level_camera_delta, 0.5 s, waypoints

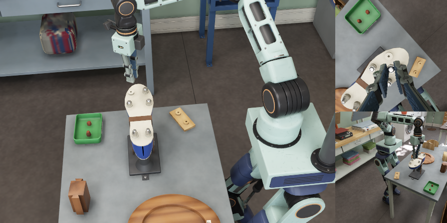R -135 989 1092, 1 100 0, 39 0 92, 15. Base. Camera 1267, -1 73 68, 100 2 0

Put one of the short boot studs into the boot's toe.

R490514500500492501495 B500500500
